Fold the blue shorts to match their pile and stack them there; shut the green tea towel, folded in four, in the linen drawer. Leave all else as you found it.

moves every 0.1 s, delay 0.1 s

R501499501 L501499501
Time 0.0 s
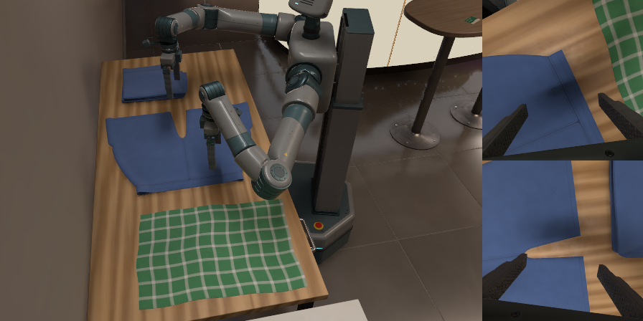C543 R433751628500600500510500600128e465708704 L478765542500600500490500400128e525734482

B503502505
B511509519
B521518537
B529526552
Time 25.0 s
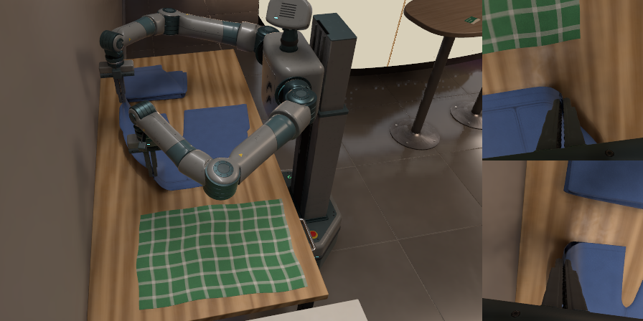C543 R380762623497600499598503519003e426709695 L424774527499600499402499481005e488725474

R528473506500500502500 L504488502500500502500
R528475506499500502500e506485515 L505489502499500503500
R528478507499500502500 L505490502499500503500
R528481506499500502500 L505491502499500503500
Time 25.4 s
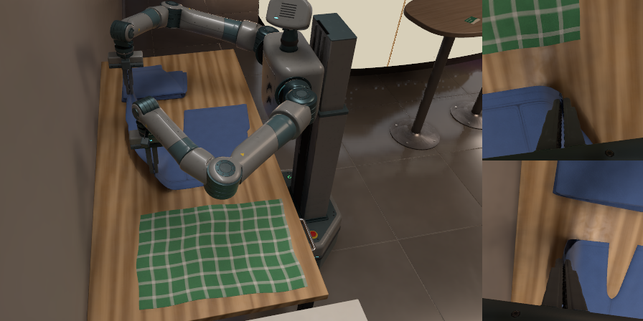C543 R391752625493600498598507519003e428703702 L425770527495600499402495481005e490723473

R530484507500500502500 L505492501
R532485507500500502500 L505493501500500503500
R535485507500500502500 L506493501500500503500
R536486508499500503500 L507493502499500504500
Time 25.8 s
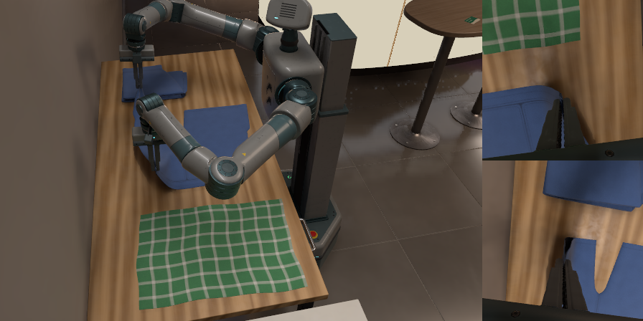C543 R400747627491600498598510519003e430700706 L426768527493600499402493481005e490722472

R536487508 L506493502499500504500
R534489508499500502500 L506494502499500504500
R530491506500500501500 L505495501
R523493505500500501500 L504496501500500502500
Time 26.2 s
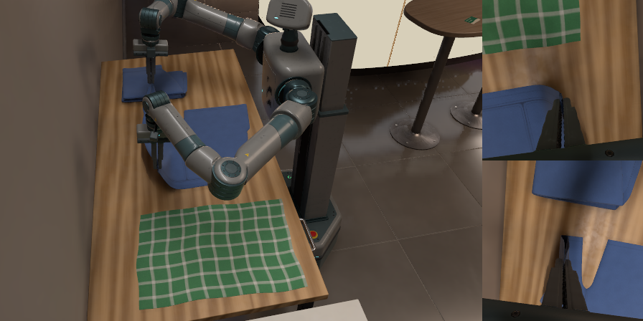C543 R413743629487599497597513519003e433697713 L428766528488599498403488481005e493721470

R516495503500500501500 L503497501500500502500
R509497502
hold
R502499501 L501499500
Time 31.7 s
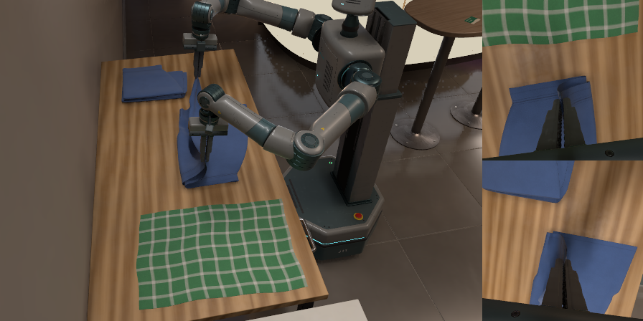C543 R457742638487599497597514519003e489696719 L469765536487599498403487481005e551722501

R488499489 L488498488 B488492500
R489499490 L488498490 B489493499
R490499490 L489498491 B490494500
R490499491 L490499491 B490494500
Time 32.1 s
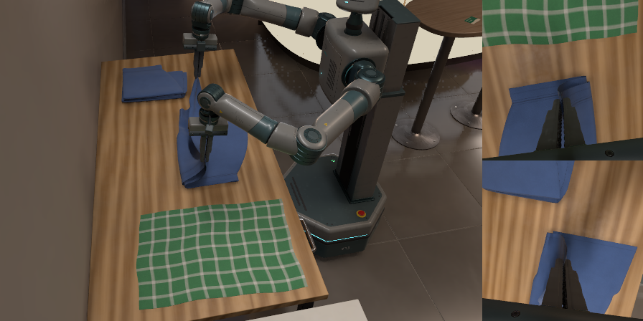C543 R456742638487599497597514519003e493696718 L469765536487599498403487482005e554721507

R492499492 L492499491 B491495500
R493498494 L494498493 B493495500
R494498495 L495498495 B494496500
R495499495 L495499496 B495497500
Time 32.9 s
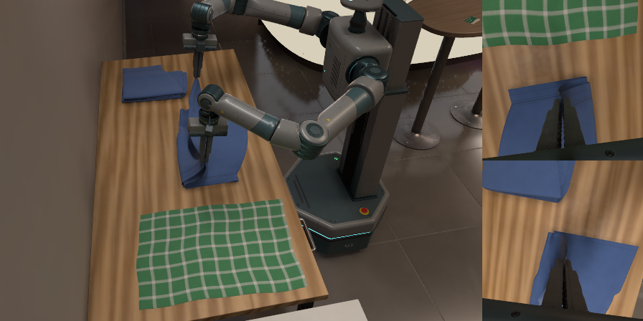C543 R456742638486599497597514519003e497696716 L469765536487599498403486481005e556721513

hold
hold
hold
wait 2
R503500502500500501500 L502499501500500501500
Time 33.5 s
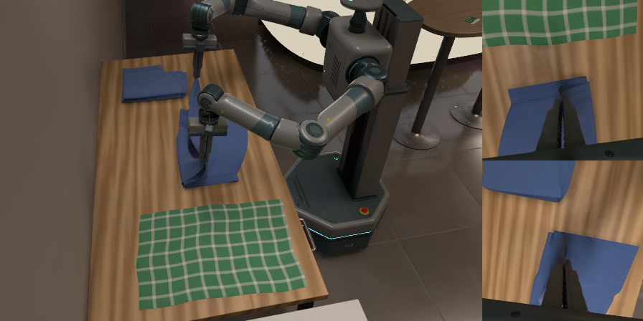C543 R456742637486599497597514519003e497696716 L468765536486599498403486482005e556721513

R505502502500500502500 L503500501499500502500
R509504503499500504500 L505501502499500504500
R513505504499500505500 L507501502499500505500
R518507506498500507500 L509502502499500507500
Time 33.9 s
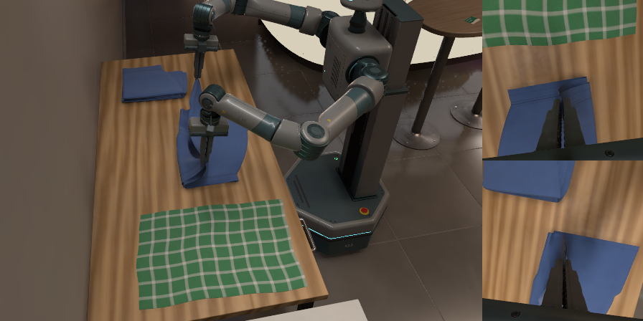C543 R457743638484599497597516519003e497697717 L469766536484599497403484482005e558721512

R521509506498500508500 L511503502498500508500
R524512507498500509500 L512505503498500509500
R526513507498500509500 L514505503498500510500
R527514507498500510500 L514505503498500510500
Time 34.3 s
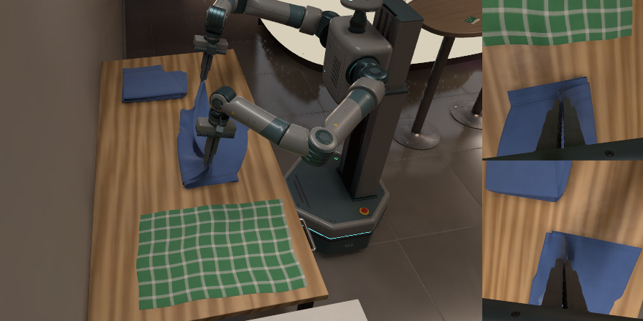C543 R465747640473596495594527518003e497698726 L473767536474596495405474482005e567725506

R527515507498500510500 L515505504498500511500
R528515507498500510500 L514505504498500511500
R527515507498500510500 L515506503498500510500
R525515506498500509500 L514506502499500509500
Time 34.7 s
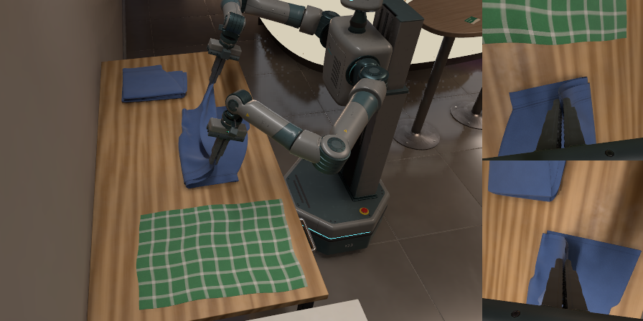C543 R473751641463593493591538518003e498700730 L477769537463593492409463483005e574727502

R523516506498500508500 L513506502499500508500
R522516506499500507500 L512506503499500508500
R522517506499500507500 L511507503498500508500
R522519506499500506500 L512508503498500508500
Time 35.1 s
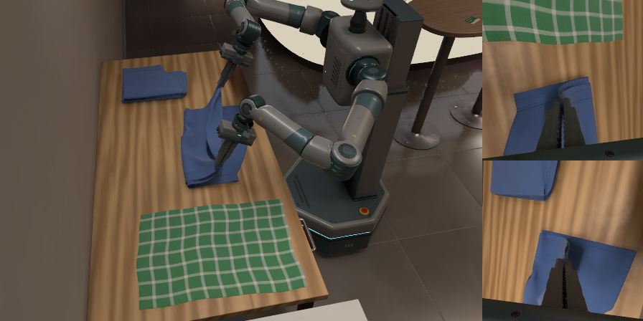C543 R481757643454588491586547517003e498702733 L481772537454588491413453483005e582730498

R522522506499500506500 L513509503498500508500
R522524506499500506500 L513510503499500507500
R523525506499500506500 L513510504499500507500
R523526506499500506500 L513511503499500507500
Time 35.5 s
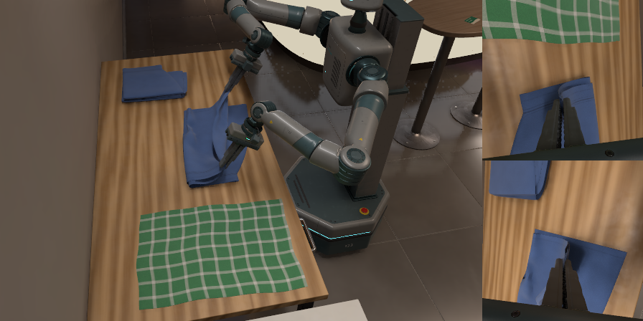C543 R488764645447584490583554516003e497707732 L485775538446583489418445484005e589732495

R522526505499500506500e496518488 L513511503498500508500
R522525505499500506500e496515487 L513512503498500507500
R521524505499500506500e497509484 L512511503499500507500
R519523505499500505500e499501481 L511510502499500506500
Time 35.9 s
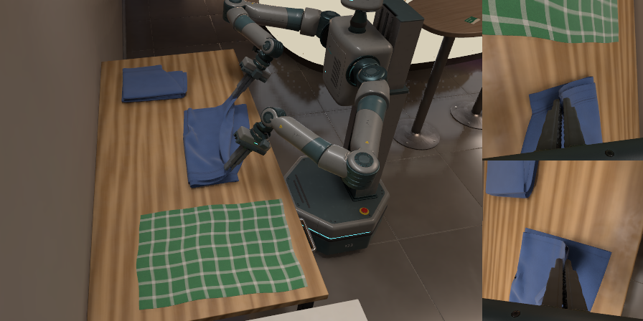C543 R496774646441580489578560516003e495712728 L489780539439578488423438485005e596735493

R517521505499500505500e499495481 L510509502499500506500
R515518504499501504500e498492482 L509508502499500505500
R513515504499500503500e500498483 L508506502499500504500
R510511503500500502500e499501487 L506504502
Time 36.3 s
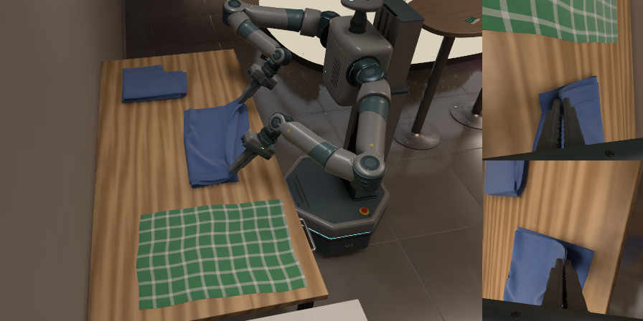C543 R502782647436576487574565515003e495712721 L493784539434574487428433486005e601737492

R507508503 L504503501499500502500
R503504502
hold
hold
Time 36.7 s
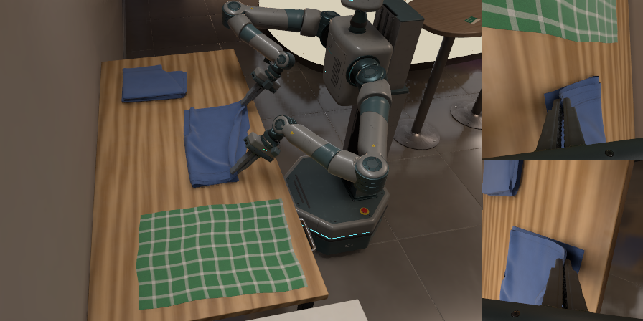C543 R504785648435575487573566515003e494713718 L494785540432572487429430486005e603738492

R501499501
hold
R501499501500500501514 L501498501500500500514
R501499501500500501505 L501498501500500500503
R502499501500500500503 L502498501
R502498501500500498500 L502498502500500499508
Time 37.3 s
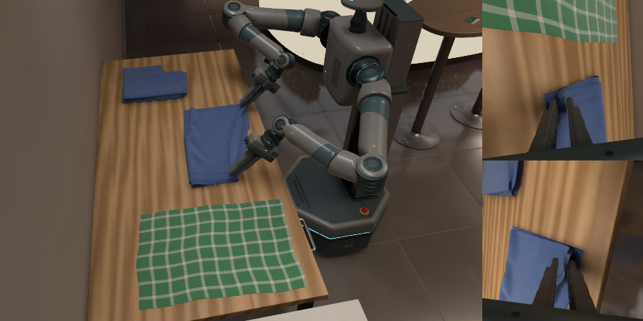C543 R504785648435575487573567515006e494713718 L494785539432572487429431486009e603737492

R503497502500500497509 L503497502500500499517
R504496502500500496500 L504496502500500498500
R504496502501500495503 L505495502500500498503
R506495502501500494500 L507494502501500496500
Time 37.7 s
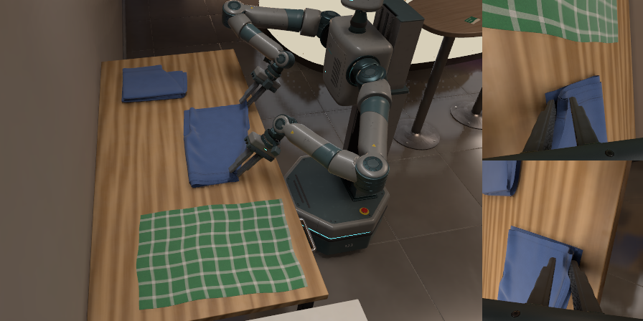C543 R505785648437576487575564515026e495712719 L495785540433573487428431486026e603737492

R507494502501500494500 L508494503501500495500
R510493503501500493500 L511493503501500493500
R512491503502500491504 L513491504501500492504
R513490504502500490500 L515489504502500490500
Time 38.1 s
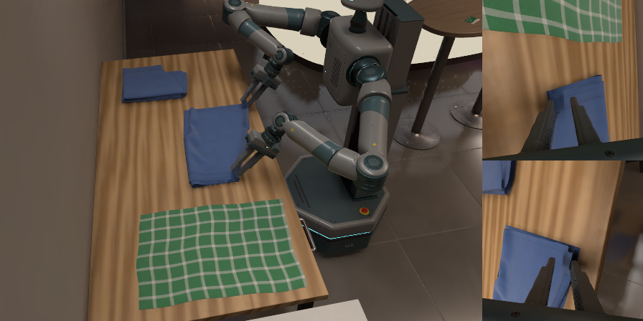C543 R507783648443582489580558516033e495709722 L498783540438577488424437485033e602735492

R514488503502500489500 L516488504502500489500
R513488504502500489500 L515487503502500488500
R511487503502500489505 L512486504502500488505
R508486502502500489500 L509485503502500488500
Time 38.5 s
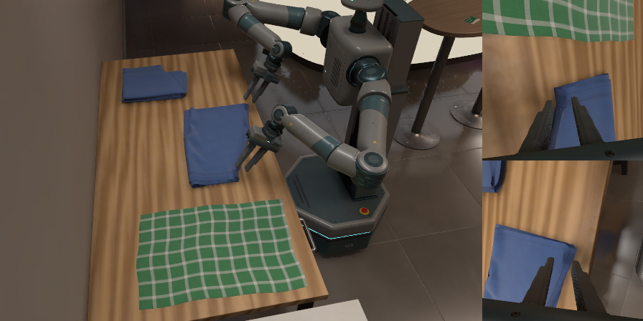C543 R511779649453588491586548517033e496706724 L502779541447584489418446484033e601732492

R504485501502500489504 L505484502502500488504
R500483501502500489500 L503483501503500488500
R497480500502500489504 L502480501503499487504e477487506
R496479500502500488500 L501478502502500487500
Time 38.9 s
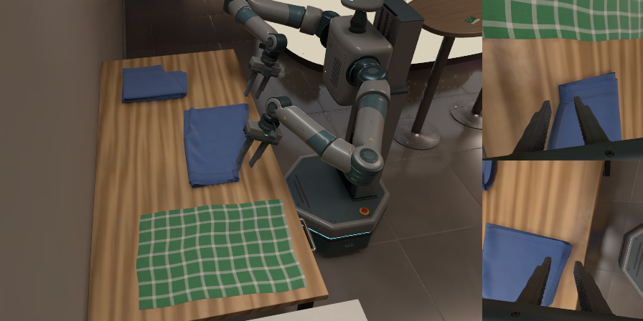C543 R513775649465593493592536518042e497702728 L505775541459591492411458483042e595729493

R495478500502500488503 L501478501502500487503
R494479500502500489500 L500479501502500488500
R494481500502500491500 L499480501502500489500
R495484499502500493500 L499483501502500491500
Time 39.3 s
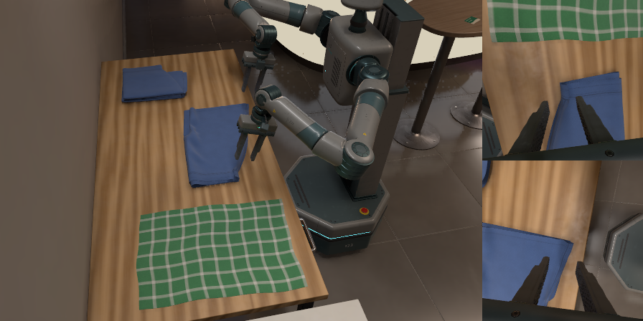C543 R511767649479598496596522519049e498699732 L505768542474596495405473482049e587725495

R496488500501500495500e502495502 L500487501501500494500
R497492500500500497500 L501492501500500496500
R499496501
hold
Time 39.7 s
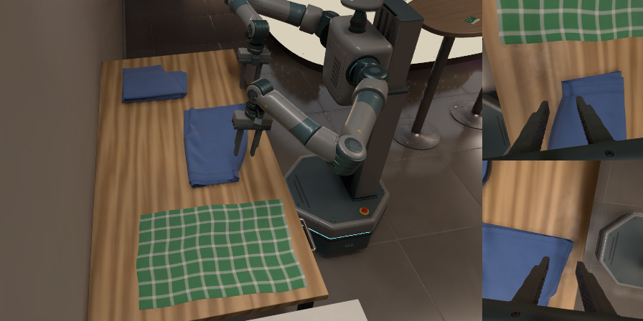C543 R509763649486599497597514519049e499697733 L504763541482598497403482481049e582723497

hold
hold
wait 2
B502502500
B507508500
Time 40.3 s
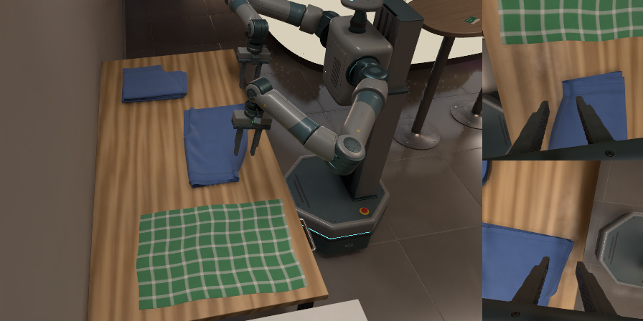C543 R509763649486599497597514519049e499697733 L504763542483599496403483481049e582723498

B515517499
B522526499
B529534499
B534541499
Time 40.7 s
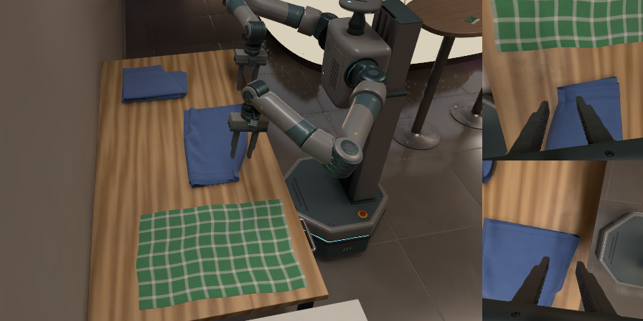C543 R505763642486599497597514519049e495697726 L500762535483598496403483482049e577723490

B539546499
B542549499
B544551499
B544551498
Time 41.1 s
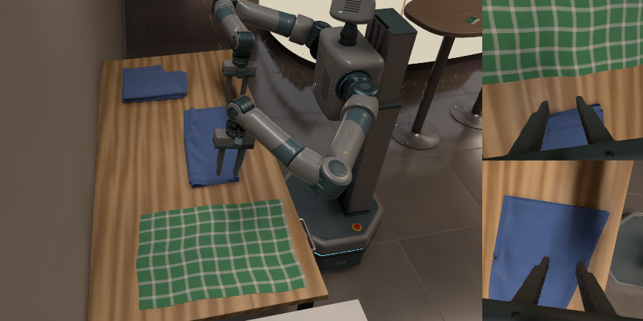C543 R491763617486599497597514519049e480697699 L486763510483599496403483482049e561723463

L501498501 B543550498
B541548499
B537544499
B533539499
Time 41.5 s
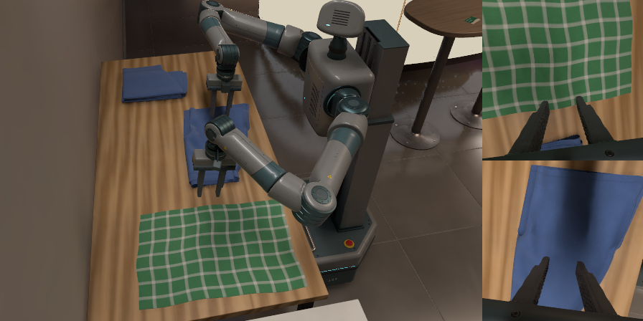C543 R479763596486599497597514518049e470697681 L473763489483599497403483482049e550722445

B527532499
B520524499
R502499502500500500500 B513515500
R502498503 B506507500
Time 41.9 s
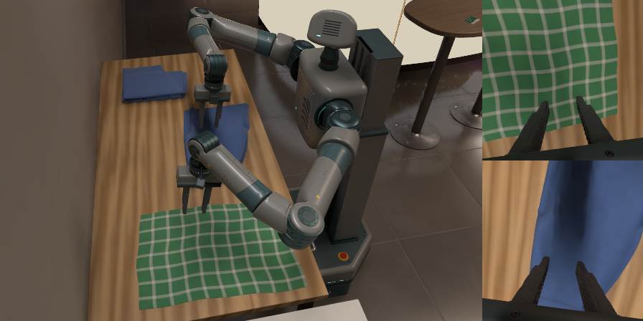C543 R469763580486599497597514518049e460697664 L463763473483599497403483483049e540722427

hold
hold
hold
hold
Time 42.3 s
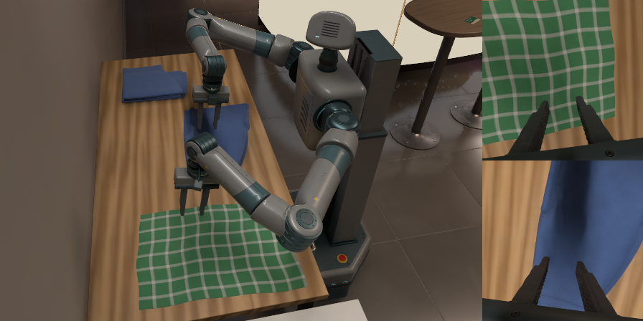C543 R469763580486599497597514518049e460697664 L463762472483598496403483483049e540722427

R501500499500499500500 L500500501500501500500
R502500499500498500500 L501499504500502500500
R503500498501496500500 L501499508499504499500
R504501496501494500503 L501501510499506499500
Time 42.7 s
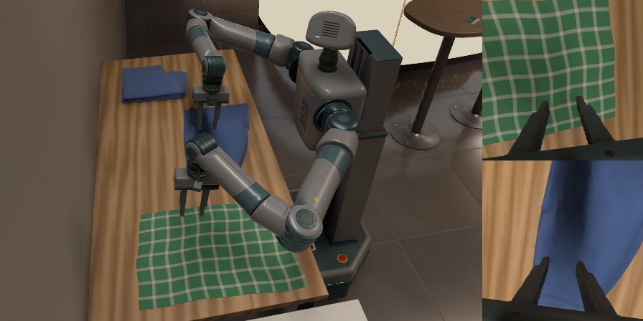C543 R469763579486599497597514519049e460697663 L463763472483599497403483484049e539723427

R505502494501492500500 L500502512499508498500
R506503492502490500500 L500503514499510498503
R507504490502488501500 L500503518499512498500
R508505488502486501500 L500504520499514498500
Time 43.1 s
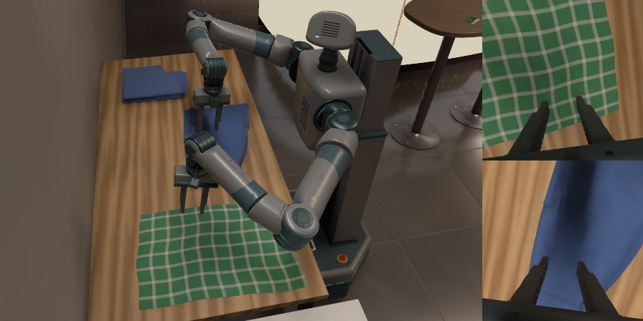C543 R470764577487599498595513527052e459697660 L463764476485599497401485492051e537723428

R509505487503484500500 L501505522499515498500
R509505485503483500500 L501505524500517497500
R510506484503482500500 L501506526500518497500
R511507483503481500503 L500506527500519497500
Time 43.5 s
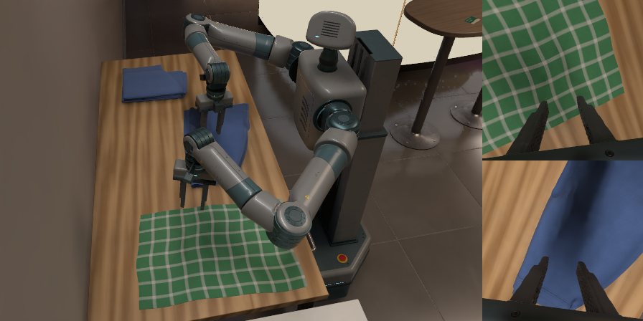C543 R473766572487599499589512545052e458698654 L463766483487599498401487510052e532724431

R511507483503480500500 L500507528499520497500
R511507482504479500500 L500507529499521497503
R512507481504478500500 L500507530500521497500
R512507481504478500500 L500507531500522497500
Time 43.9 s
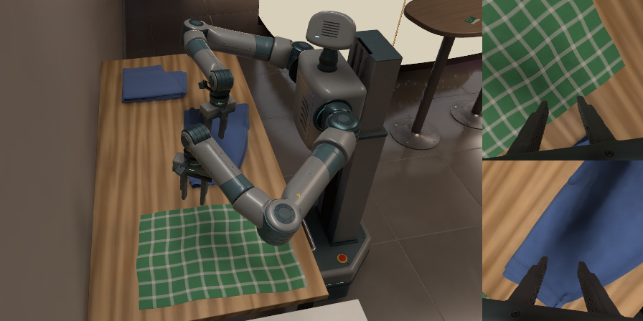C543 R477769565487599500573510567055e457700643 L462769493491600500407492536055e525725435

R512507481503478500500 L500507531501522497500
R512508481503477500500e501503474 L500507532501523497500
R512508480504477500500e501503473 L500507531501523497500e480502515
R513508480504477500503 L500507532501522497500e480497516
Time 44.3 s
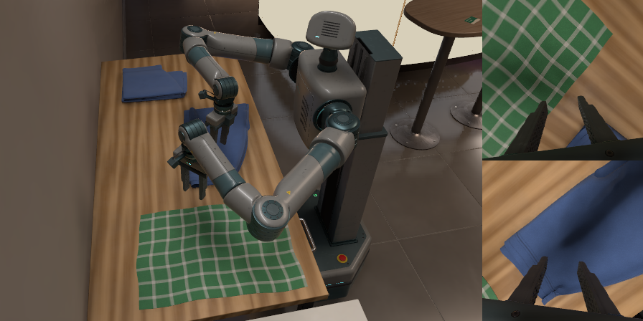C543 R481772558487599501553506585055e457701633 L462771503496600503420495560055e518727440

R513507480504478500500 L500507531501522498503e481498516
R512507481503479500500 L500507530501521498500e482501515
R511507482503479499500 L500507529502521498500
R511507483503480499500 L500507528502520498500
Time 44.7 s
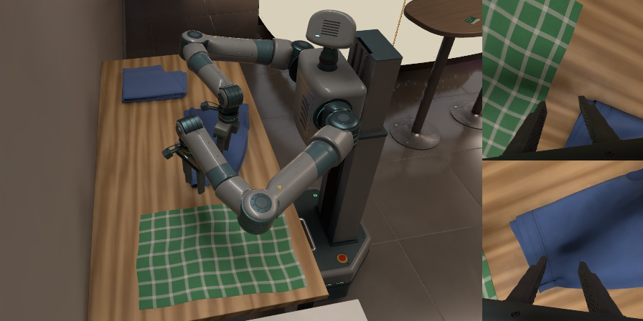C543 R485774550486599503528501596058e458704624 L462775514500600505438496578058e511727446

R510505483503481499500 L500505527502519498500
R511505484503482500500 L501505526502518499500
R510505485503483500500 L500505524502517499500
R509505487502484500503 L500505523502516499500
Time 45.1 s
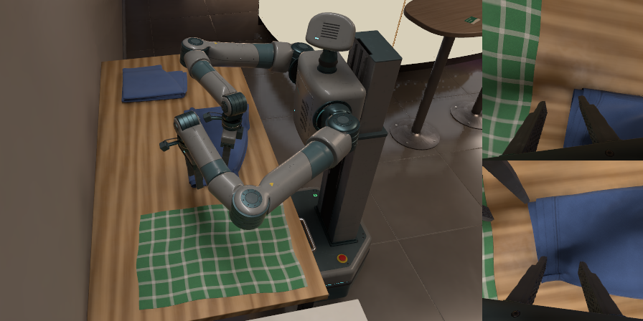C543 R488777544487599504506497600058e459705616 L462777523504600507457496590058e506728451

R508505488502486499500 L500504520502514499500
R507504490502487499500 L500504518502512499500
R506503491502490499500 L500503515502510499500
R505502493501492500500 L501502512501508500500
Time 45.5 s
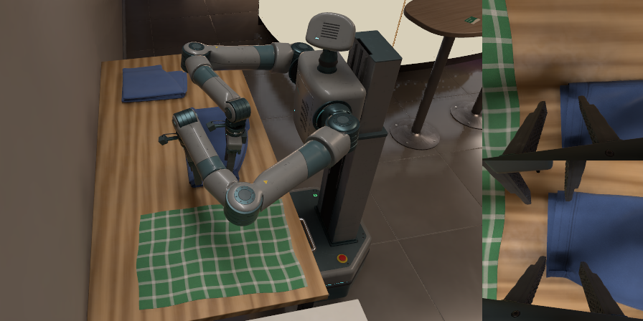C543 R490778540487599505489494599061e461707611 L462779529506599508473494596058e503730455

R504502496501494500500 L501501509501506500500
R503501498500496500500 L501500506500504500500
L501500504
R501499500500499500500 L501499503500501500500
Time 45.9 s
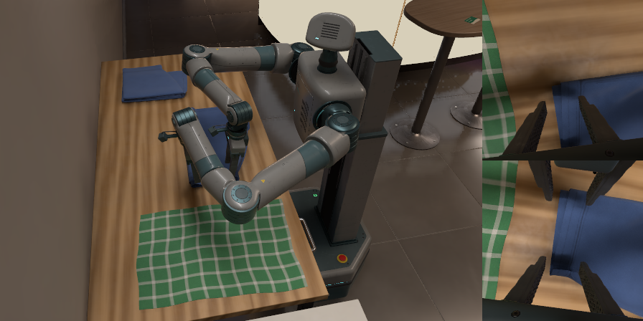C543 R491779538487599505482493598061e461707610 L462779532507599509480493598058e501731456

hold
L501499501
hold
R501500501 L500500501500500500503
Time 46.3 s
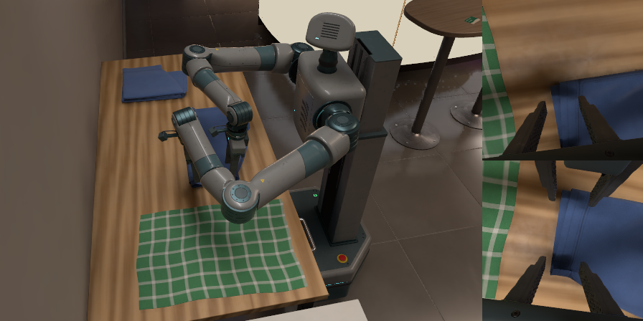C543 R491779538487599505481493598061e461707609 L462779532507599509480493598058e501731457

R501502501 L500501501
R500504502499500500503 L500504502
R500508502 L501508502
R499512503499500499503 L501512503499500501505
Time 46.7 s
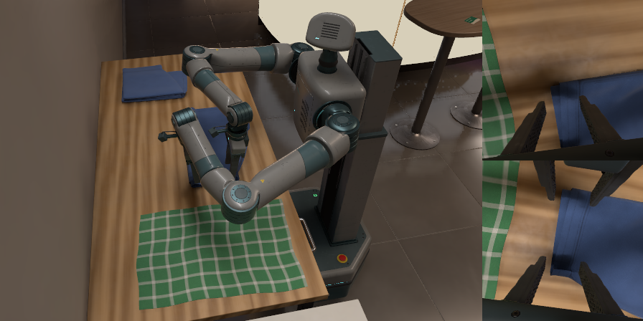C543 R491780538487599505481493598064e461708610 L462780532507599509480493598061e501732457

R499516503 L501515503
R499517503 L500517503499500501503
R499518503 L500518503499500501500
R499517502499500499503 L500517503
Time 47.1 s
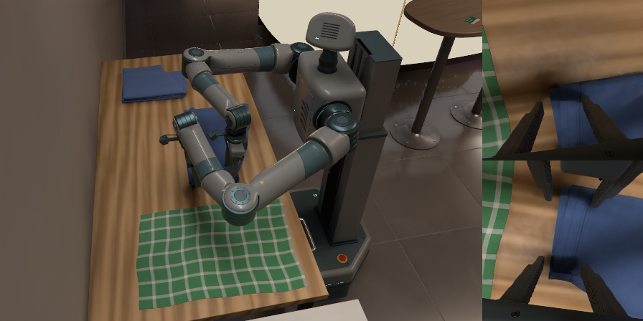C543 R491785539488599504481494598067e460711611 L461785533507599508480494598069e501734457

R499514502 L501514503
R500511502 L501511502
R500507502 L501507502
R501504501 L501504501
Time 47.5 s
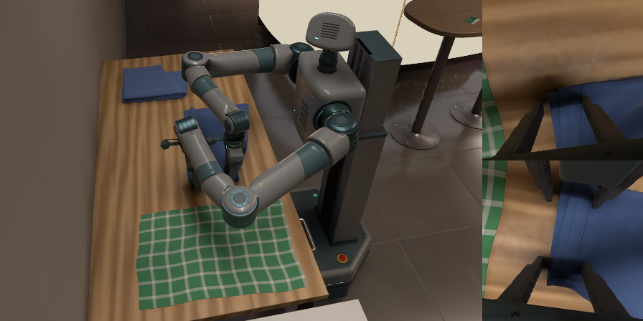C543 R490791539489599503481495598070e459716612 L461791533506600507480494598069e501737458

R501503501 L501503501
L501504501
R500504502
R500504502501500500493 L500504502500500500493
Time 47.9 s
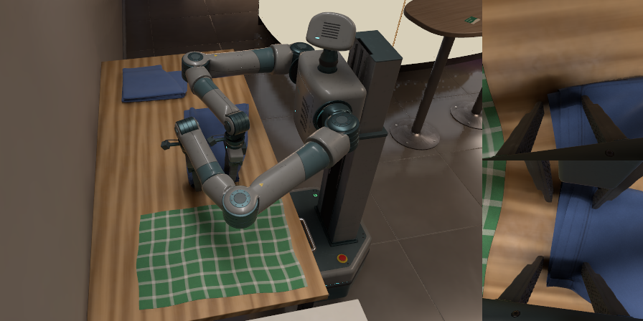C543 R490791539489599503481495598069e459716612 L461791533505600507480494598069e501738458

R500504503 L500504503
R500503504501500500492 L500504503500500500493
R500503505501500500500 L500503505501500499500
R499503506501500500490 L500503505501500499490
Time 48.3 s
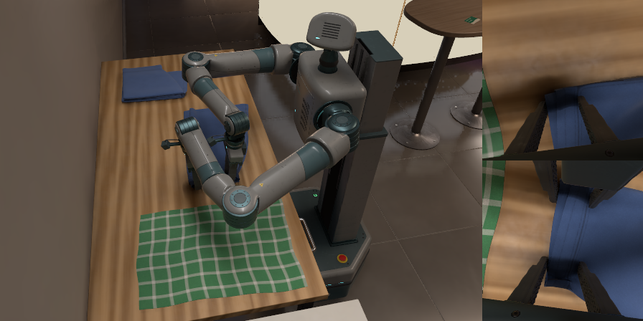C543 R490791539489599504481494598055e459716612 L461791534505600507480494598056e501738458

R499503507502500501490 L500503506
R499503506502500501492 L500503505501500500492
R499503507 L500503505
R499503506501500500494 L500503504501500500494
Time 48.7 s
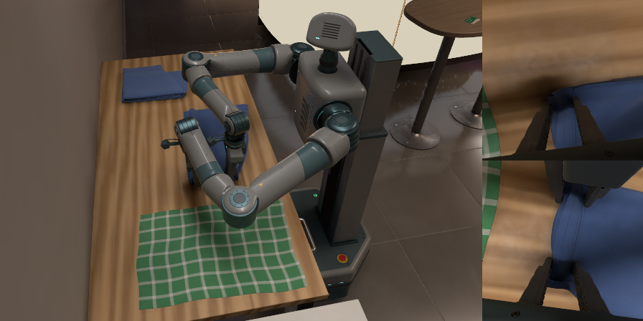C543 R490791541488599506481492598038e459715612 L461791535505599509480492598038e501738458

R499503507502500500500 L500503505502500500500
R499503506503500501493 L500503504502500500493
R500503506503500501500 L500503504503500500500
R500503505503500501492 L500503504503500500493
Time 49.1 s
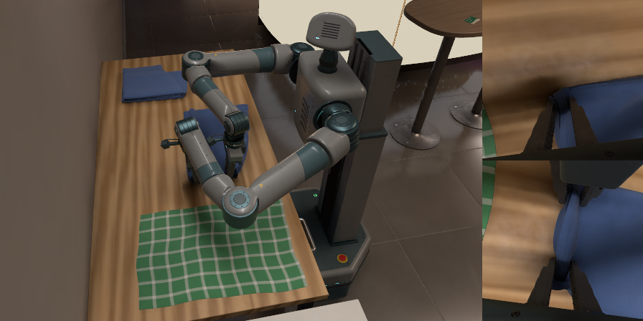C543 R490791542488599508481490598025e459715612 L461791537504599512481489598025e501739458

R500503506503500501500
R500503505503500500491 L500503504501500500491
R500503505502500500491 L501503504501500500491
R500503504501500500493 L501503503500500500494
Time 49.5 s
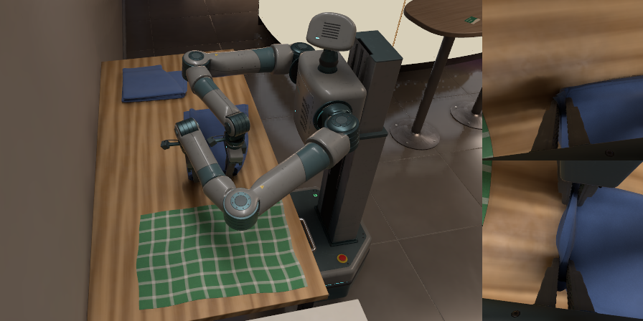C543 R489791543487599511482486597013e460714610 L460791538504599515481486597012e502740457

R500503504 L501503503
R500503504500500500495 L500503503500500500495
R500503504500500500495 L500503503500500499495
R500503504500500500495 L500503502500500499495
